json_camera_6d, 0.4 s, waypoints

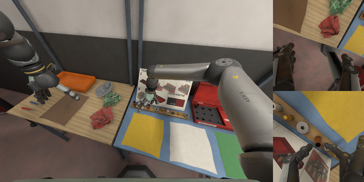R 101 106 738, 1 71 71, -86 37 -36, 32, tips 0 -26 144, 23 102 129, 0 24 146, -23 102 129. L -363 33 437, -1 70 71, 100 0 1, 126, tips 0 76 145, 23 -74 147, 0 -74 147, -23 -74 147. Base. Head 0 45. Camera 668, 0 -70 -71
{"right": {"position": [0.101, 0.106, 0.738], "rotation": [0.514, 0.603, -0.610, -0.858, 0.366, -0.361], "gripper": 0.032, "thumb": [0.000, -0.026, 0.144], "index": [0.023, 0.102, 0.129], "middle": [0.000, 0.024, 0.146], "ring": [-0.023, 0.102, 0.129]}, "left": {"position": [-0.363, 0.033, 0.437], "rotation": [-0.007, -0.711, 0.704, 1.000, 0.000, 0.010], "gripper": 0.126, "thumb": [0.000, 0.076, 0.145], "index": [0.023, -0.074, 0.147], "middle": [0.000, -0.074, 0.147], "ring": [-0.023, -0.074, 0.147]}, "base": [0.000, 0.000, 0.000], "head": [0.000, 0.785]}

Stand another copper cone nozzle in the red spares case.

{"right": {"position": [0.101, 0.116, 0.748], "rotation": [0.514, 0.604, -0.609, -0.858, 0.366, -0.361], "gripper": 0.032, "thumb": [0.000, -0.026, 0.144], "index": [0.023, 0.103, 0.129], "middle": [0.000, 0.024, 0.146], "ring": [-0.023, 0.103, 0.129]}, "left": {"position": [-0.363, 0.033, 0.437], "rotation": [0.001, -0.708, 0.706, 1.000, 0.003, 0.001], "gripper": 0.126, "thumb": [0.000, 0.076, 0.145], "index": [0.023, -0.074, 0.147], "middle": [0.000, -0.074, 0.147], "ring": [-0.023, -0.074, 0.147]}, "base": [0.000, 0.000, 0.000], "head": [0.000, 0.782]}
